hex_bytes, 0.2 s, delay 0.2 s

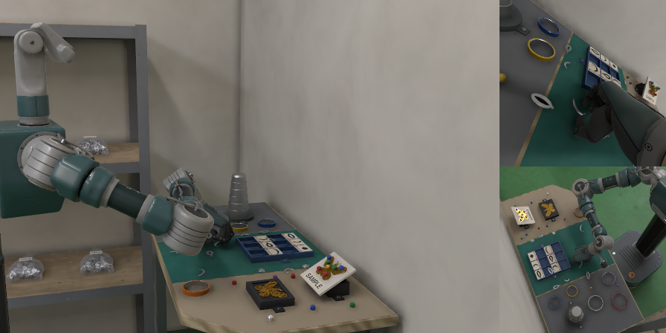R -92 571 1492, 0 100 -1, 100 0 6, 10, tips 18 29 107, 18 64 108, 6 44 74, -10 40 66, -21 39 60. Base. Camera 573, 0 22 98, 100 -1 0

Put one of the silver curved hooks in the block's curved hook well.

7F580180D800800800EDC7FF81C8117FE81D80F8007FF80E7FD7FE80D800800800800800800
